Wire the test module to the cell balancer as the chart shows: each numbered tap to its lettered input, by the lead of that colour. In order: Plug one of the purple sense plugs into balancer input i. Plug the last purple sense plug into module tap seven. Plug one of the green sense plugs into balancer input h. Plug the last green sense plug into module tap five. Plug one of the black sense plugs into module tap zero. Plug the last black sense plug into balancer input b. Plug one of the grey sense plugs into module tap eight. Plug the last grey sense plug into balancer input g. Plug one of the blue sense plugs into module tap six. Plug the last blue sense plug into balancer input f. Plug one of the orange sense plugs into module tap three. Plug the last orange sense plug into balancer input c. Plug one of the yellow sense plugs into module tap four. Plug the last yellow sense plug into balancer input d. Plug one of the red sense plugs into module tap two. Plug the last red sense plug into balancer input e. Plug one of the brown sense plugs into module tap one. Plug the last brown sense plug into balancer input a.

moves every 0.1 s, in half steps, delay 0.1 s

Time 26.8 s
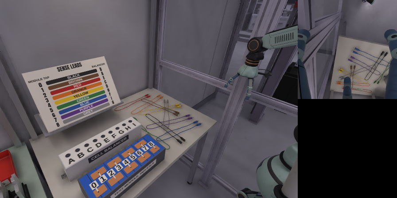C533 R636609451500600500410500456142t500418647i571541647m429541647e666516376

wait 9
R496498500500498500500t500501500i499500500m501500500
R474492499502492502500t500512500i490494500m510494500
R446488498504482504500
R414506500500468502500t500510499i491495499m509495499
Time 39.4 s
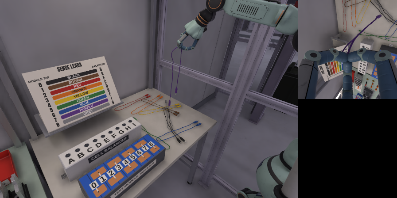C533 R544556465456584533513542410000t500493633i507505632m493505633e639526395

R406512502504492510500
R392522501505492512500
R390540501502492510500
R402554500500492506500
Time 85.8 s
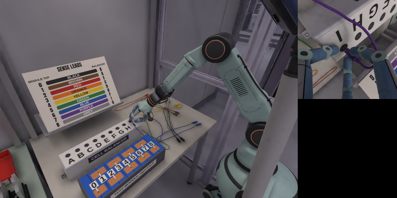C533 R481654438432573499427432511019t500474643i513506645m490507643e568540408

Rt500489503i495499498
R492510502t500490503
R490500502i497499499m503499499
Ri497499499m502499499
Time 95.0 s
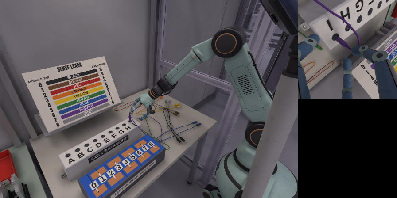C533 R483642438432573499427432511051t500436648i516509647m484509647e575534404

Rt500512500
Rt500512500
Rt500511499
Rt500511499
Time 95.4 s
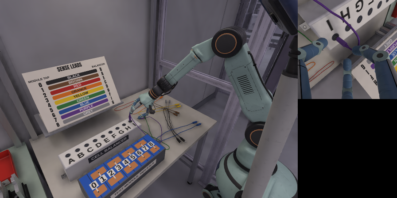C533 R483642438432573499427432511042t500451648i516510647m483510647e575534404

Rt500511498
Rt500506499
Rt500503501
Rt500504501
Rt500511497
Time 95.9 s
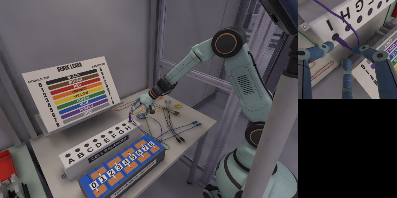C533 R483642438432573499427432511034t500463647i516510647m483510647e575534404

Rt500511497
Rt500511497
Rt500510496
Rt500510496
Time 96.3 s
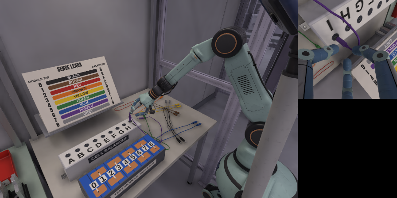C533 R483642438432573499427432511026t500474645i516510647m483510647e575534404

Rt500510495
Rt500510495
Rt500509494
Rt500508495
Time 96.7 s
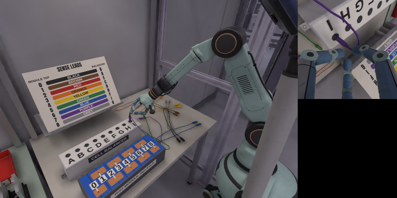C533 R483642438432573499427432511018t500487639i516510647m483510647e575534404

Rt500507496
Rt500512494
R500510500t500516490
R500522500t500515490
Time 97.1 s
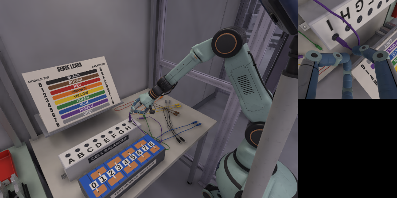C533 R483642438432573499427432511011t500498633i516510647m483510647e575534404

R500520500t500514489
R500508500t500513489
Rt500513484
Rt500510485
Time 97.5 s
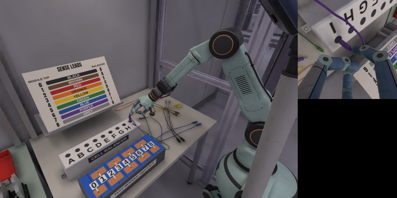C533 R483645438432573499427432512021t500518619i516510647m483509647e573535405

Rt500504493
Rt500502494
Rt500501495
Rt500501494
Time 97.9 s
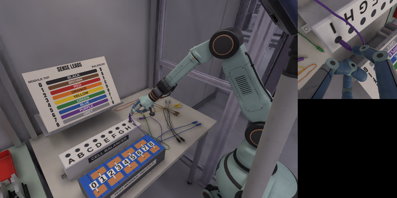C533 R483645438432573499427432511027t500527606i516510647m483509647e573535405

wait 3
Rt500500501
hold
Rt500501502
hold
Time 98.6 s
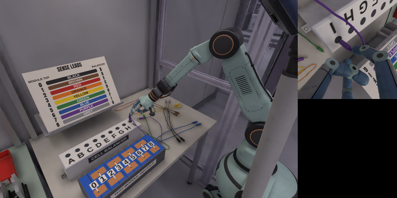C533 R483645438432573499427432511028t500528602i516510647m483509647e573535405

hold
R492510498
R484518499
R480520499
R482516499
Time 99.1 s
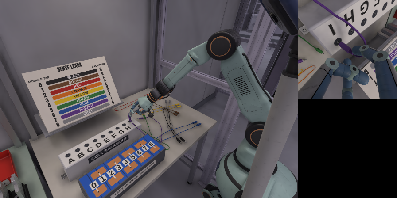C533 R481648438432573499427433511029t500529602i516510647m483510647e571537406

R490510498
hold
R500500500
hold
hold
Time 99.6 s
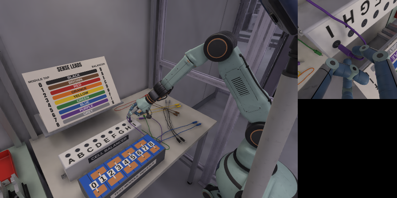C533 R479649437432573499427432511029t500529602i516510647m483510647e569538407

Ri497498500m503498500
Ri485491492m514492492
Rm515492492
Ri486492491m514492491
R500502500i485494490m514493490
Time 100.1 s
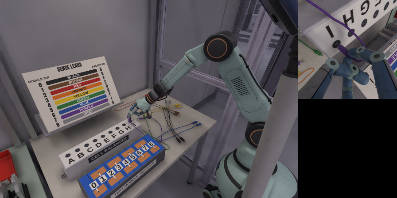C533 R479649438432573499427432511017t500529602i509504643m491505643e569538407

hold
Rt500499499i485497491
Rt500499498
hold
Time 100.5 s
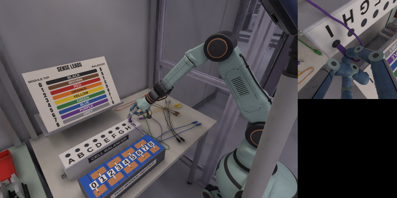C533 R479649438432573499427432511015t500528601i509501642m491503642e569538407

Ri485498492
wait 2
R502504502
R502506502
R502512502
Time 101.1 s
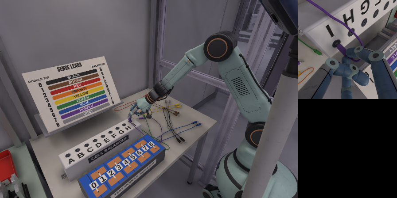C533 R479649438432573499427432511015t500528600i509501642m491502642e569538407

R500514500
R500516500
R500518500
R500522500
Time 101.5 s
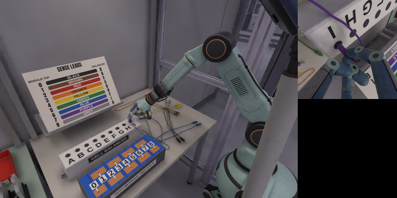C533 R479651438431573499428432511015t500528600i509502642m490503642e568539407

R500522500
R500520500
Rt500500501
R498506500
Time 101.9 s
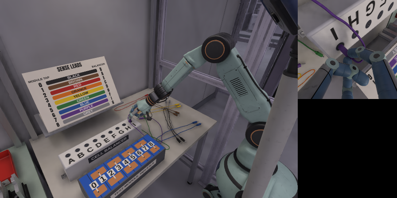C533 R479653438431572499428432511016t500528600i509504643m491506642e567540408

R498496500t500501502
R498496500
Rt500500498i485497492m514495491
Ri485499492
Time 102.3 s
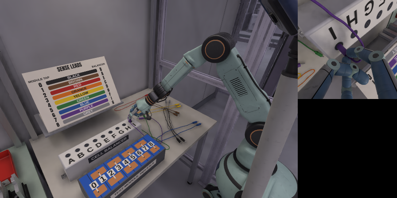C533 R479652438432573499427432511015t500529602i509501642m490503641e568540408

hold
Ri504503500m497502499
Ri507504499m493504499
Rt500500501
Rt500500502i507504499m493504499
Rt500500502i507505503m495504503
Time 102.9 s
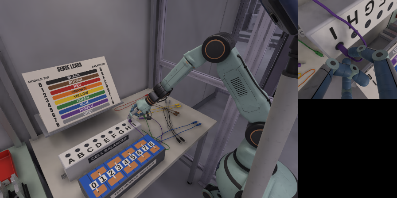C533 R479652438432573499427432511022t500528600i513504641m486506640e568540408

Rt500500502i503504504m499502504
Ri499502503m503500503
Rt500500498i498501503m503500503
Ri499501502m501501502
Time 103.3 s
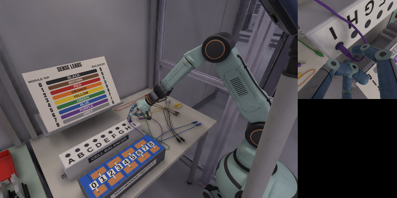C533 R479652438432573499427432511029t500528602i518508644m483509644e568540408

Ri500501502m499501503
hold
hold
R523486511498506500500t500500501
R541476522492514500500
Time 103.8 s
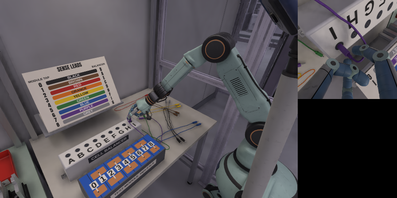C533 R479652438432573499427432511028t500528600i517509647m483510647e568540408

R545482532476526501500t500500502
R538496536462538502500
R530504537454542502500
R524506535454538500500
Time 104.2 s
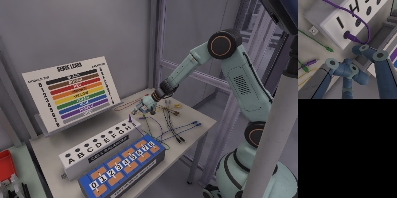C533 R488648444431572500432436536029t500528602i517509647m483510647e574537409

R521508533454538500500
R519510531454538500500
R517510531454538498500
R515510531452536498500
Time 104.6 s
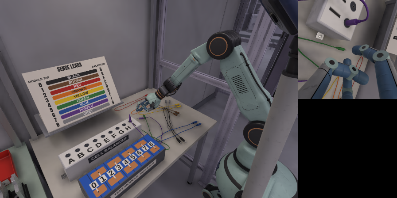C533 R493650451430571495449455573029t500528602i517509647m483510647e575539414

R515512529452536498500
R515514529452536496500
R513514527452534494500
R513514527452534494500
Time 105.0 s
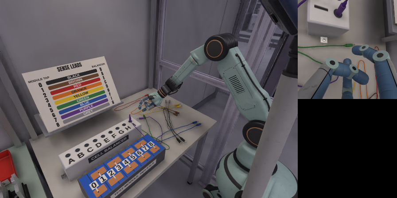C533 R496653458429570488472487595029t500528602i517509647m483510647e575543421

R513514529452534492500
R513514527452532492500
R511516528452532490500
R511518528451532488500
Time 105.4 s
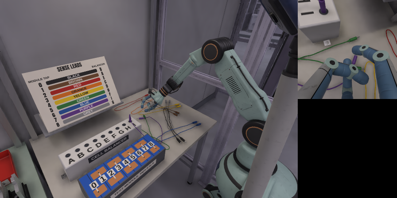C533 R499656464429568481497525597028t500528602i517509647m483510647e576549427

R511520530451534486500
R511520530453532486500
R511522532451532484500
R511526534451532482500
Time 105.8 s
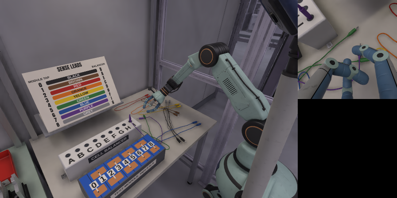C533 R502660470430566473523556579029t500528602i517509647m483510647e576556434

R510532536451532480500
R508538536453530480500
R501544528463522482500
R497546518473516487500
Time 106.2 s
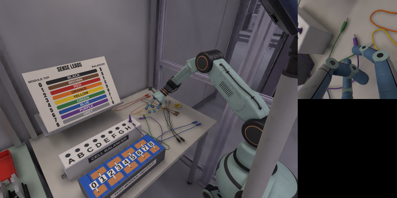C533 R504666477432565465548575546028t500528602i517509647m483510647e576567442

R496530508486508493500
R498510502
hold
hold
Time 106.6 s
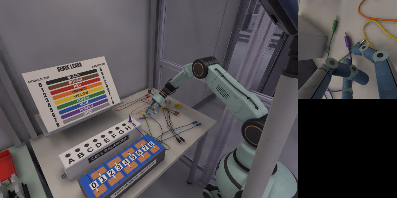C533 R504673479434565461556576533029t500528602i517509647m483510647e574575446

Ri503502500m497502499
hold
hold
Rm499501500
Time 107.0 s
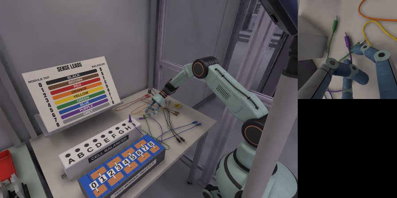C533 R503673479434565461556576533032t500528602i519511647m481511646e574575446

hold
hold
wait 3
R490502494
R479504487502500498500
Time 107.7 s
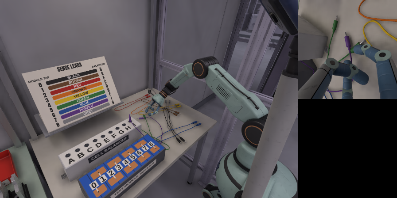C533 R503673479434565461556576533033t500528602i520511647m480512646e574575446

R471508481
R465512480504500496500
R465522482504502494500
R471526483504502494500
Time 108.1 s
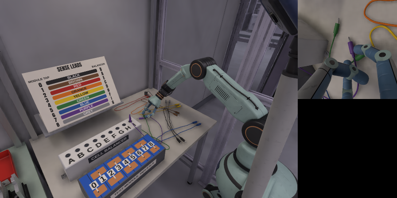C533 R497675475436567463558574534033t500528602i520511647m480512646e571575443

R481526487504500496500
R490522492
R496514498502500498500
hold
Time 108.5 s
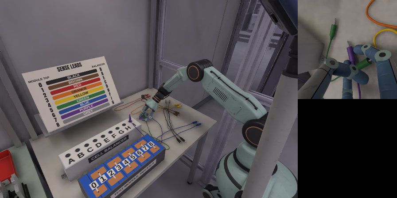C533 R493680473438569464560572536033t500528602i519511647m480511646e567578442

Ri501502500m500501501
Rm500502502
Ri492497501m508497501
Ri489495498m515492492
Ri491495498m514493492
